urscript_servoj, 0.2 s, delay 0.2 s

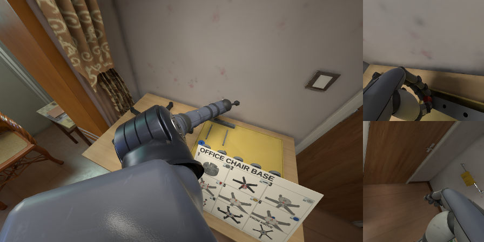R joints -3 124 18 122 101 -55 45, 463 -312 498, 0 0 -100, 100 0 0, 96, tips 15 -12 123, 21 106 124, 4 106 125, -13 107 122, -28 104 102. L joints 23 39 -7 55 2 -74 83, 491 636 44, 0 0 -100, 2 -100 0, 8, tips 15 -34 124, 24 -58 125, 6 -57 125, -10 -40 65, -21 -39 58. Torso joints 826. Base. Head 72 48. Camera 75 75 735, 21 63 -74, 95 -32 0
servoj([-0.0477, 2.1613, 0.3211, 2.1211, 1.7588, -0.9650, 0.7897]) # right
rq_move(0) # right
set_thumb([0.015, -0.012, 0.123]) # right
set_index([0.021, 0.106, 0.124]) # right
set_middle([0.004, 0.106, 0.125]) # right
set_ring([-0.013, 0.107, 0.122]) # right
set_little([-0.028, 0.104, 0.102]) # right
servoj([0.4055, 0.6866, -0.1219, 0.9668, 0.0406, -1.2971, 1.4414]) # left
rq_move(232) # left
set_thumb([0.015, -0.034, 0.124]) # left
set_index([0.024, -0.058, 0.125]) # left
set_middle([0.006, -0.057, 0.125]) # left
set_ring([-0.010, -0.040, 0.065]) # left
set_little([-0.021, -0.039, 0.058]) # left
set_torso([0.826])
set_base([0.000, 0.000, 0.0000])
set_head([1.2503, 0.8379])

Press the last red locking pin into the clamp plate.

servoj([-0.0428, 2.1605, 0.3212, 2.1224, 1.7609, -0.9682, 0.7890]) # right
servoj([0.3462, 0.7560, -0.0992, 1.1262, 0.1068, -1.4047, 1.4317]) # left
rq_move(255) # left
set_thumb([0.016, -0.045, 0.121]) # left
set_index([0.023, -0.052, 0.123]) # left
set_middle([0.006, -0.052, 0.123]) # left
set_ring([-0.010, -0.040, 0.061]) # left
set_little([-0.020, -0.040, 0.055]) # left
set_base([0.000, 0.000, -0.0004])
